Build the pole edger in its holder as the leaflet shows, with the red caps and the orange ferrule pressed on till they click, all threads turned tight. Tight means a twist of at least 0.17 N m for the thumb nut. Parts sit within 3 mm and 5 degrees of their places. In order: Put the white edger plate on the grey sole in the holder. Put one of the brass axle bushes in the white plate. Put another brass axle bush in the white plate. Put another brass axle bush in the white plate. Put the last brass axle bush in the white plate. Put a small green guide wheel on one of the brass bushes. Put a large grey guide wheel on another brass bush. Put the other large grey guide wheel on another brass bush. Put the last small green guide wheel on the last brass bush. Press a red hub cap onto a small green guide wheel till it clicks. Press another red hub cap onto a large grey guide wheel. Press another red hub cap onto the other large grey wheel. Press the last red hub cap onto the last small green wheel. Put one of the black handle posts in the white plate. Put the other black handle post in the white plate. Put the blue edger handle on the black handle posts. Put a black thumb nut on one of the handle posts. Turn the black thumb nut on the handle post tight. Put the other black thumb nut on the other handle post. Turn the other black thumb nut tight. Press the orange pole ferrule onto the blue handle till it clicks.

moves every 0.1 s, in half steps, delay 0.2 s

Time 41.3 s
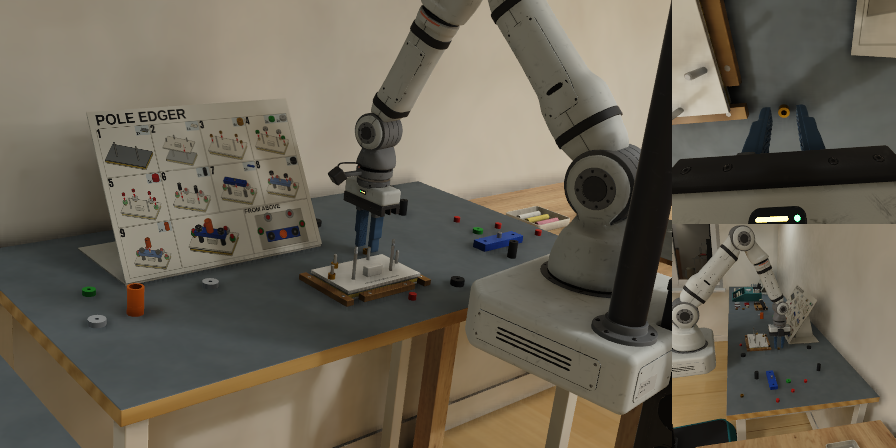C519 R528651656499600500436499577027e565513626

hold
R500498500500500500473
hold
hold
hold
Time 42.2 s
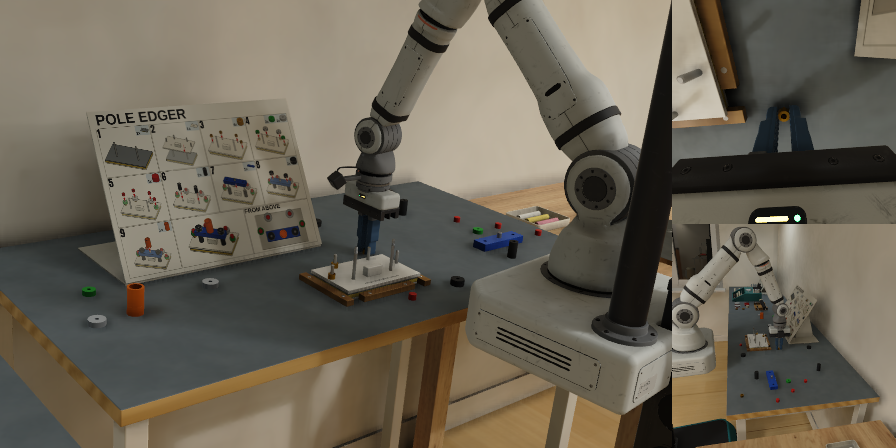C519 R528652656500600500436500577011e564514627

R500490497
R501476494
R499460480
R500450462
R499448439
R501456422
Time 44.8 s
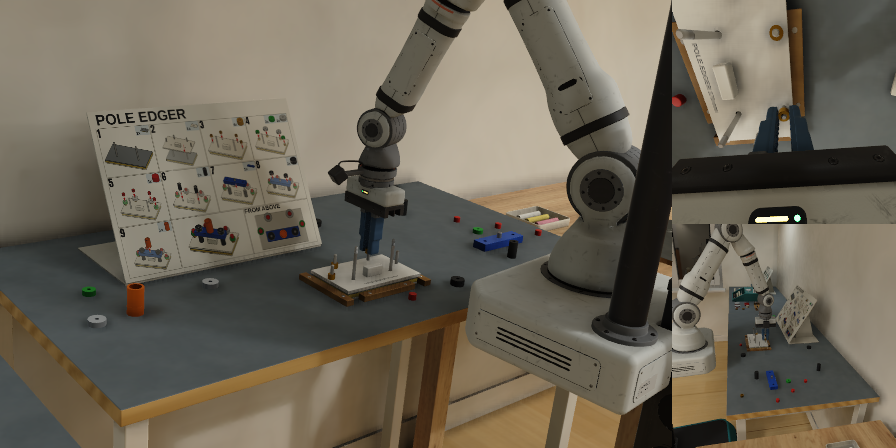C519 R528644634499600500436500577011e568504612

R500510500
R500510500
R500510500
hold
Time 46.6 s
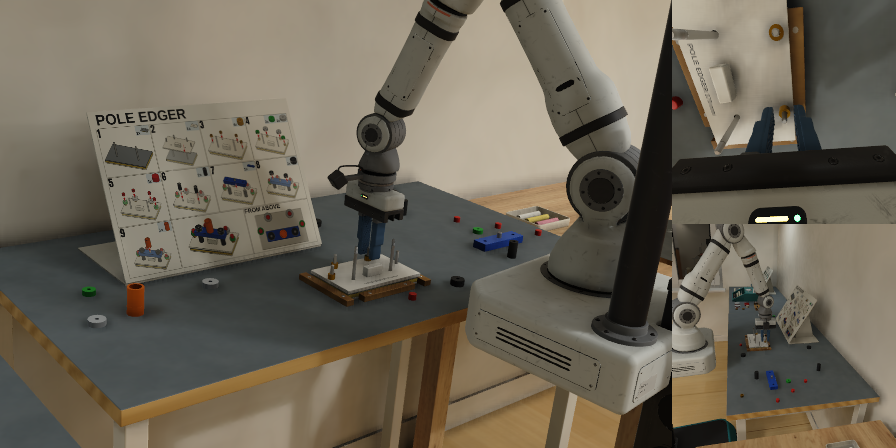C519 R528644634499600500436499577021e566506612

R570468526
R588486532
R599498536
R603502538
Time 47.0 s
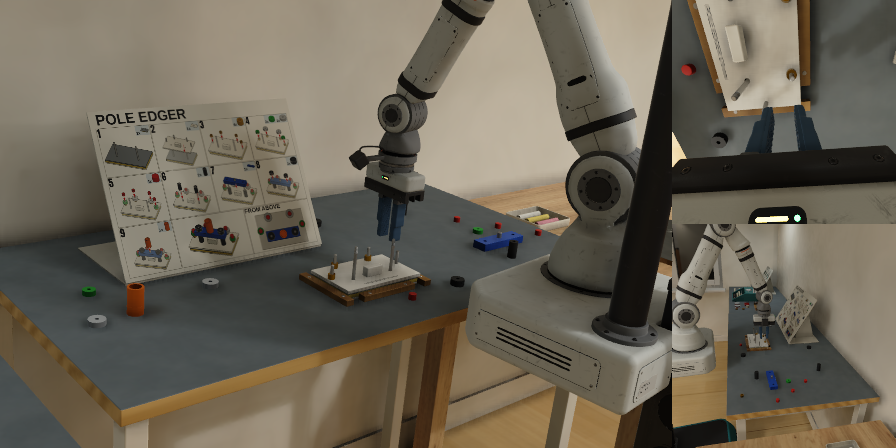C519 R539637638499600500436499577026e577499610

R605504538
R605504538500500497500
R605504538
R605502538
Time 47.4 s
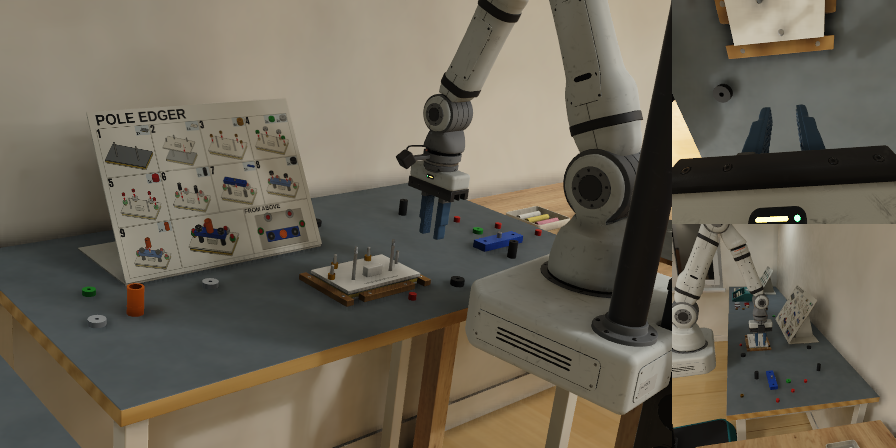C519 R560637645499600500436499577026e588496614

R607502540
R607504540
R605504541
R605504538
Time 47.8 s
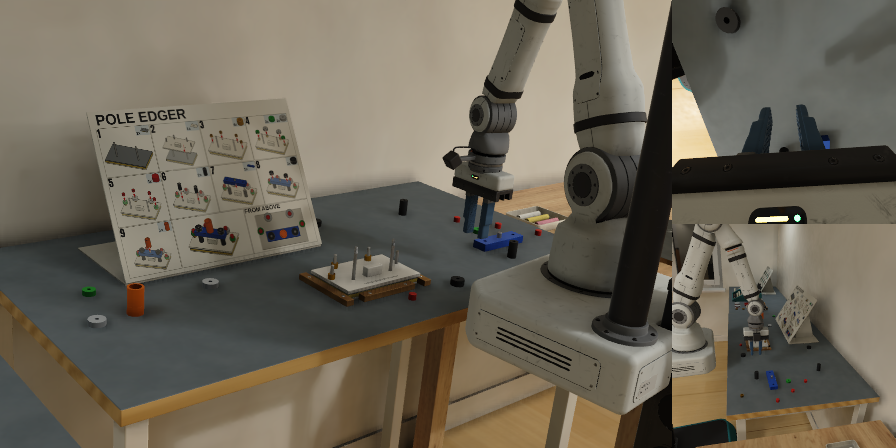C519 R582638653499600500436500577026e598495618

R605504538
R607504540
R605504541
R605504541
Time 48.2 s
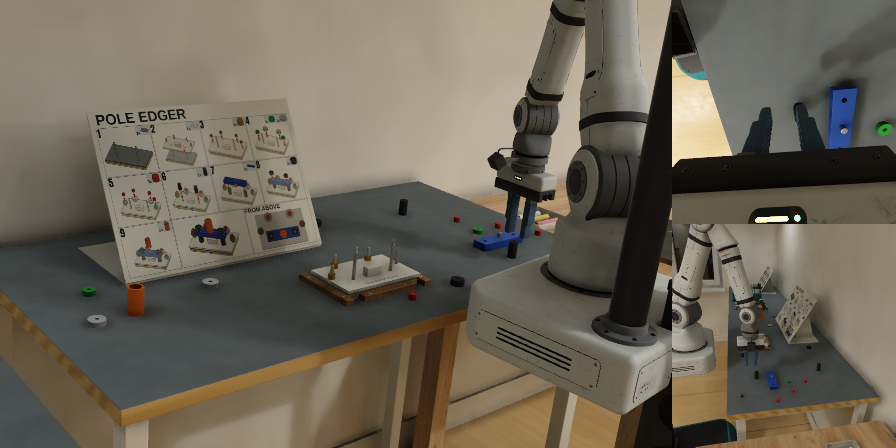C519 R603638661499600500436500577026e608496622

R604504540
R593512536
R575524529
R552530520
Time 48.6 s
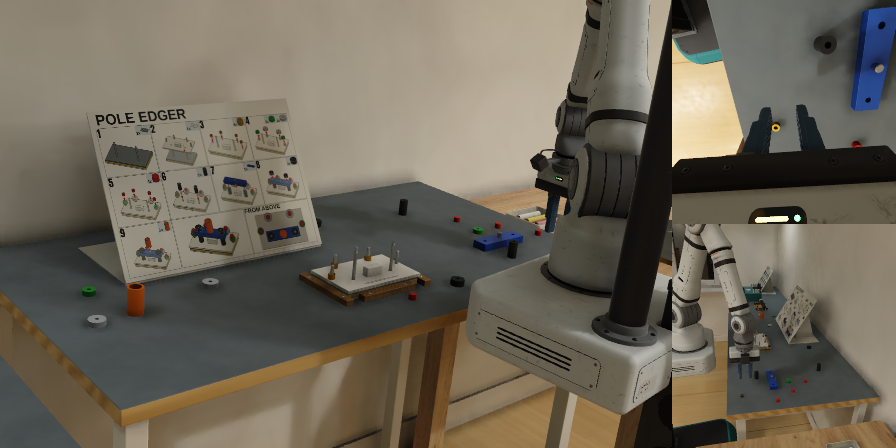C519 R625639669500600500436500577026e619498627

R527528511
R509518505
hold
hold
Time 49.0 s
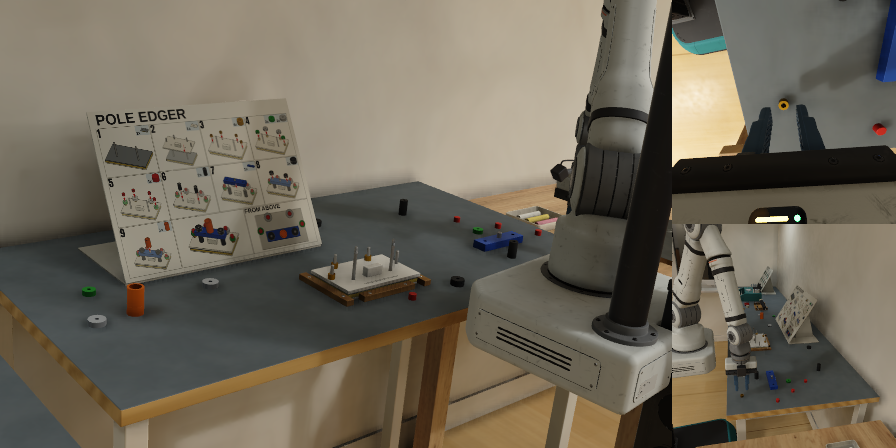C519 R634645672500600500436500577026e626502634

R500500500
hold
R500508500
R503520500
R503528500
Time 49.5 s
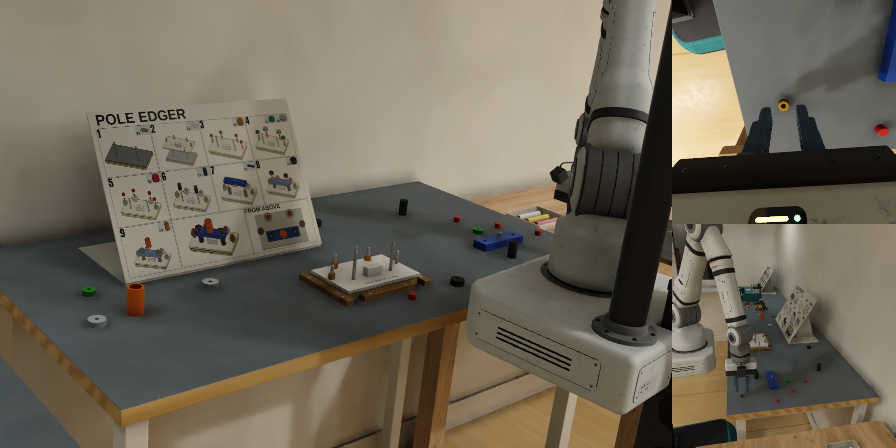C519 R634645673501600500436500577026e626502635

R502528499
R500522500
R500514500
R500508500
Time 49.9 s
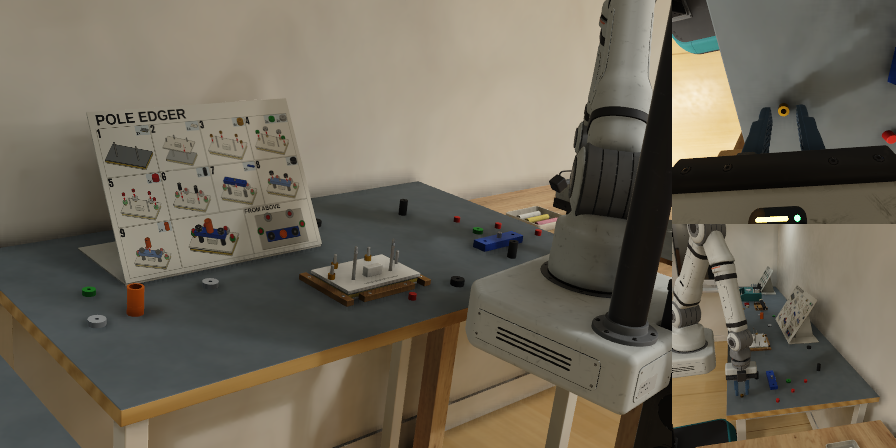C519 R634650673501600500436500577026e627505640

hold
hold
R500500500500500500473
hold
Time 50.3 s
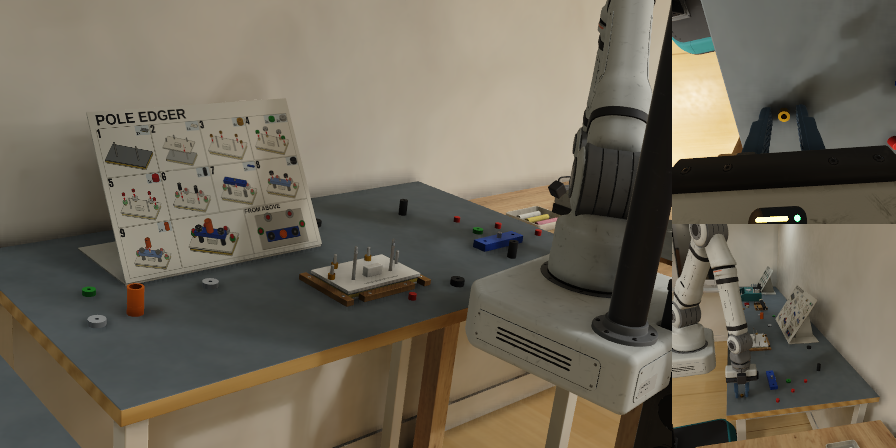C519 R634652673501600500436500577026e628507642

hold
hold
R500498500
hold
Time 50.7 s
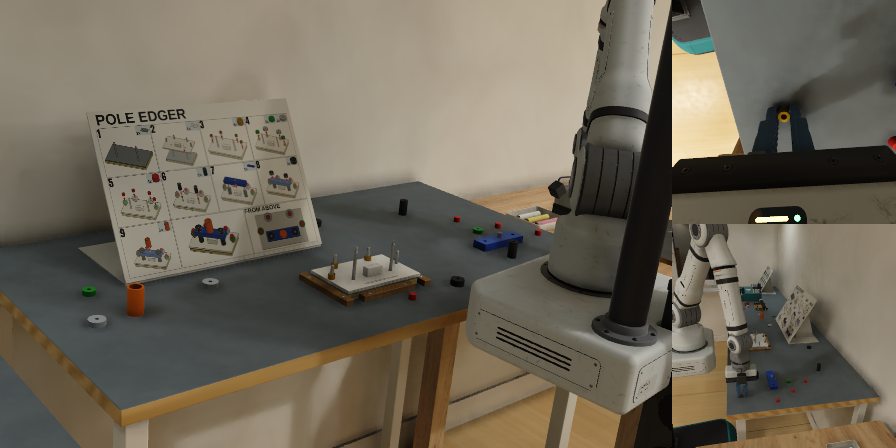C519 R634652673501600500436500577012e628507642

hold
hold
R500490500
R496480498
R481468492
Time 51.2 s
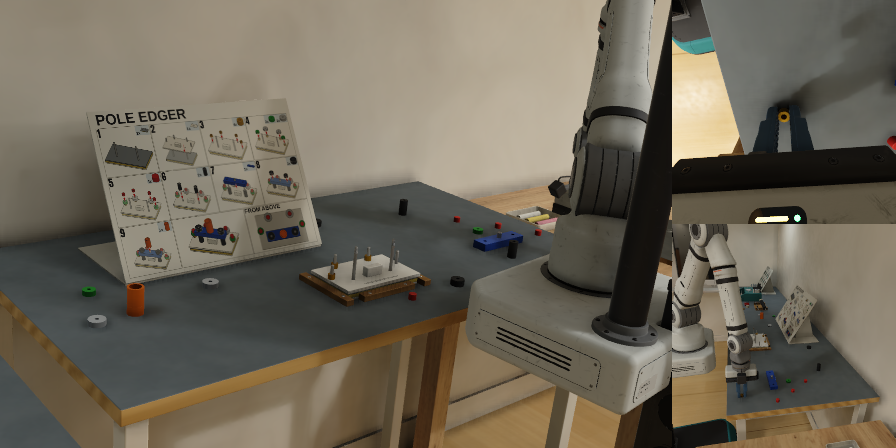C519 R634652673501600500436500577012e628507642

R462462487
R438462481
R421470472
R407478464
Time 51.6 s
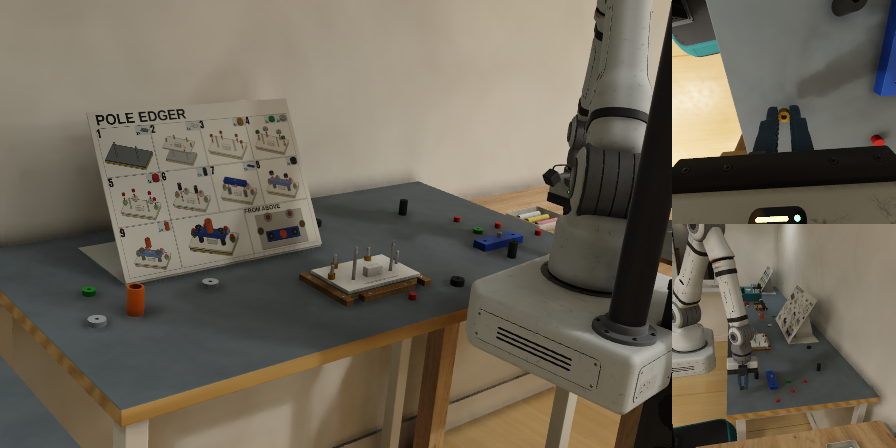C519 R629645671501600500436500577012e624503636

R401484459
R399488458500500503500
R398492456
R398492456
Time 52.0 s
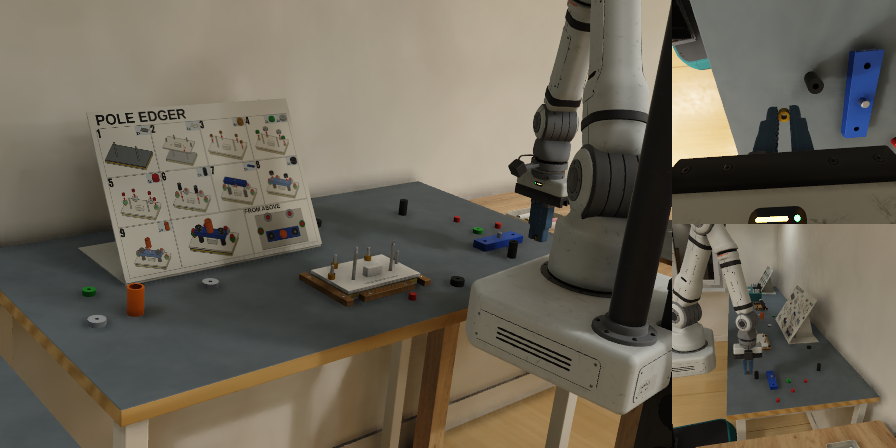C519 R610641663501600501436500577012e613498628

R400492455
R400492455
R398494454
R398494454
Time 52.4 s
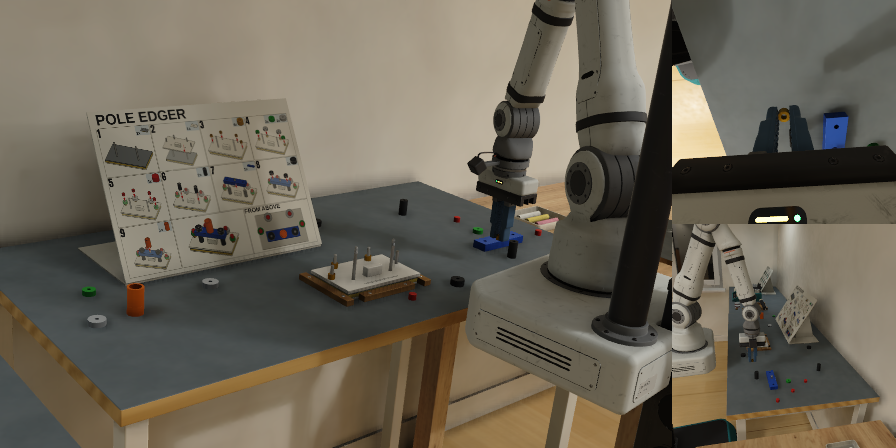C519 R589639654501600501436500577012e603496621

R398492454
R400492455
R400494455
R400496455
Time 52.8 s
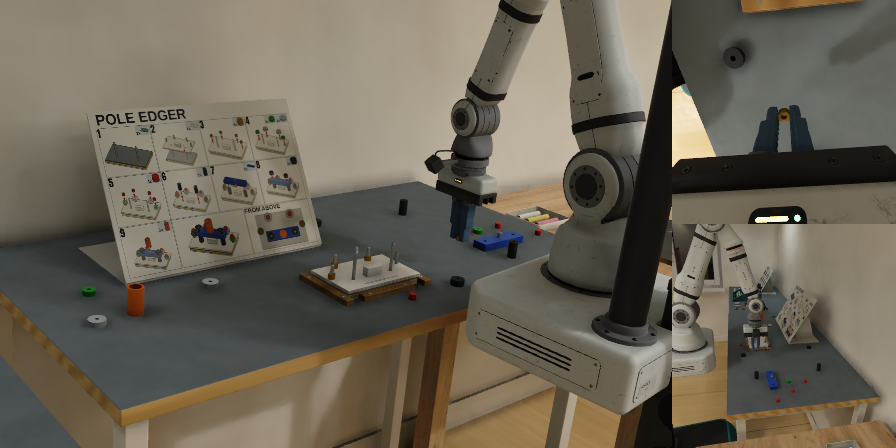C519 R568638645500600501436500577012e593495615

R402496455
R417502461
R436506472
R461510483
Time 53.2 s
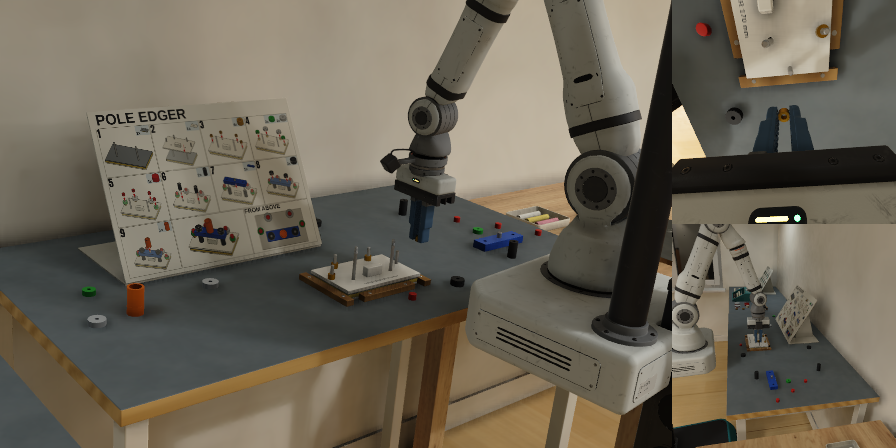C519 R548637636500600501436500577012e584497610

R480510491
R492508496
hold
hold
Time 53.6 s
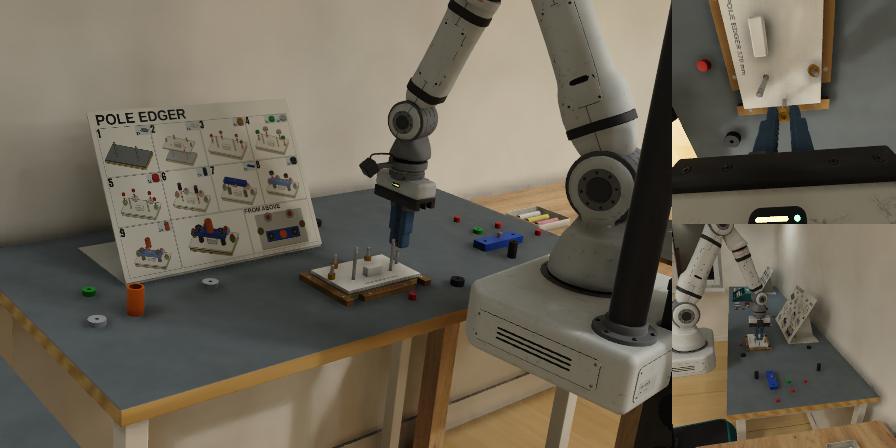C519 R541639632500600500436500577012e578499609

R500498500
hold
hold
R500502500
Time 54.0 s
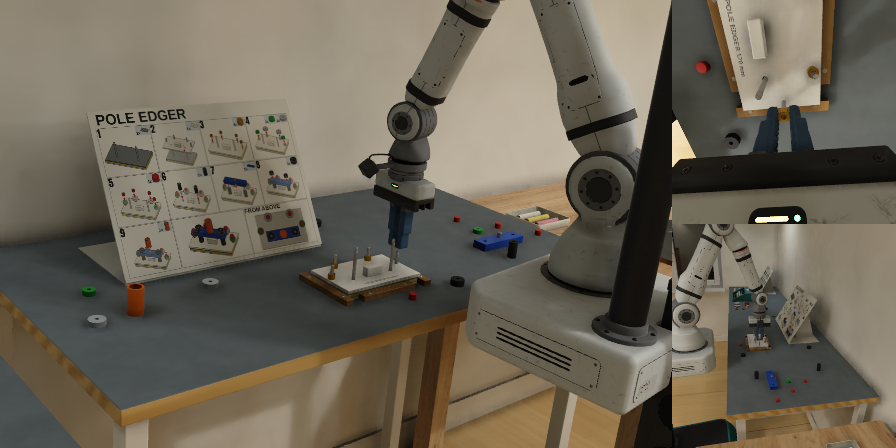C519 R541639632499600500436500577012e578499609

R502504499
R502506499
R500508500
R500510500
R500510500
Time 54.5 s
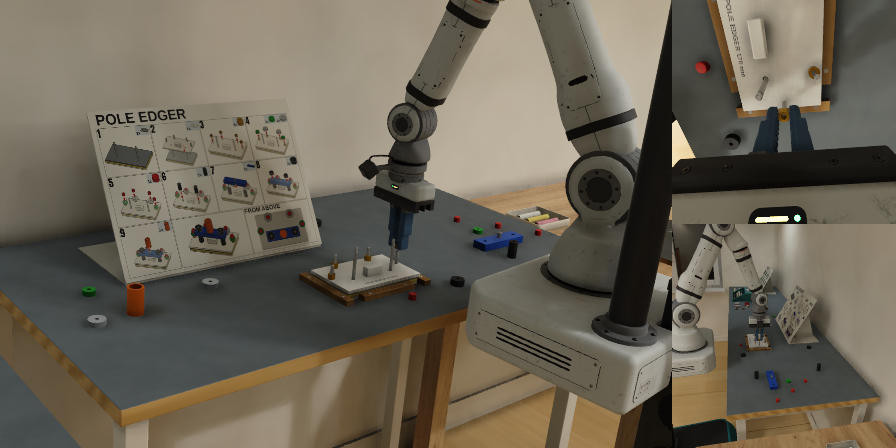C519 R541640632499600500436500577012e577499609

R502510499
R500500500
R500496500
hold
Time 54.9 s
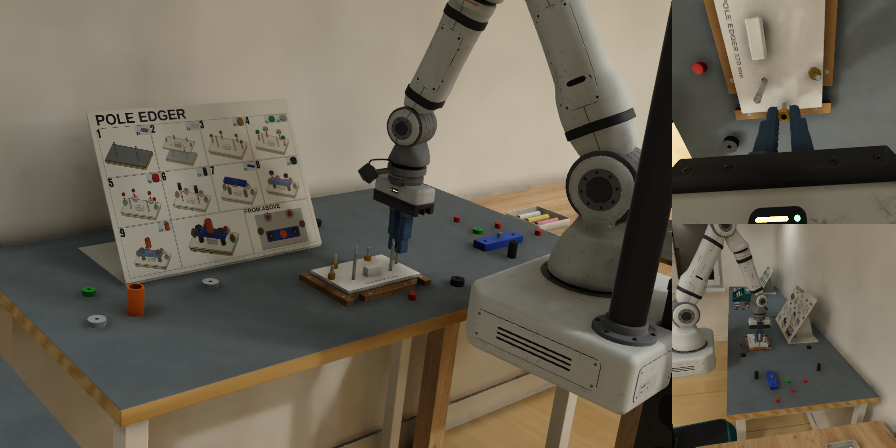C519 R541641632500600500436499577012e576500610

hold
hold
hold
hold
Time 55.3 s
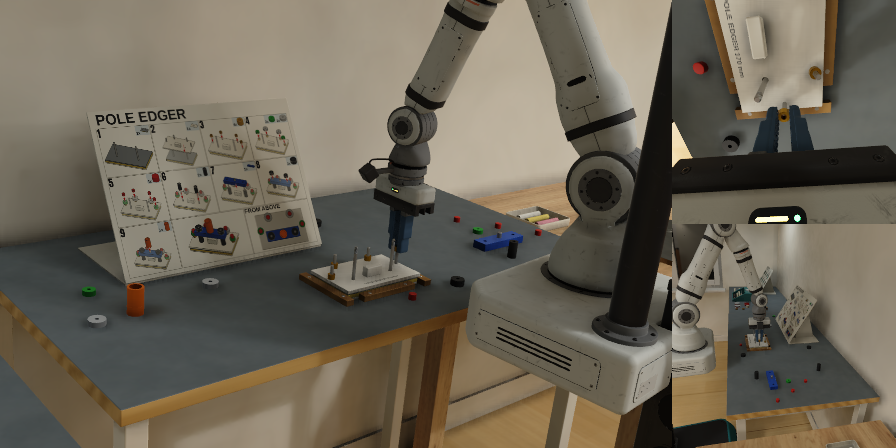C519 R541641632499600500436499577012e576500610

hold
R498498501
R498502501
R498506501
R500510500
R500510500
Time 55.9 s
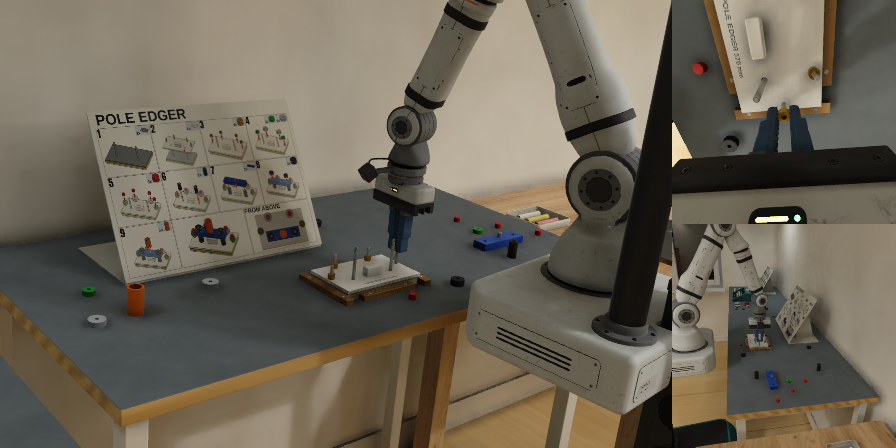C519 R541641632499600500436500577012e576500610

R500510500
R500510500
R500510500
R502510499
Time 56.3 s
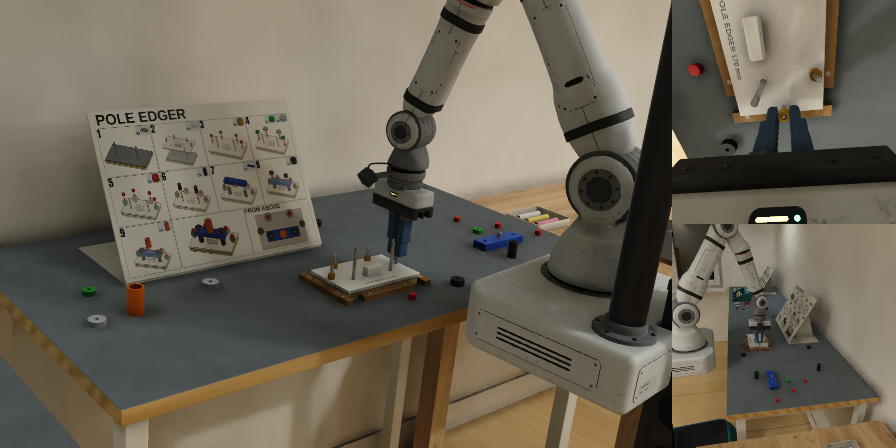C519 R541643633499600500436500577012e574501611

R500510500
R500508500
R500508500
R500510500
